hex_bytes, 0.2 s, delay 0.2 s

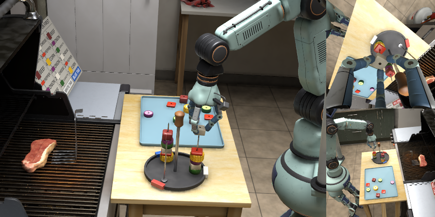R 151 707 1216, -4 100 0, -100 -4 -5, 32, tips 0 -23 146, 21 12 146, -22 12 146. Base. Camera 1832, 3 47 88, 100 -6 0

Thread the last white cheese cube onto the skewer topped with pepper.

7FC7E794D800800800DFA800800800800800800800800800800800800
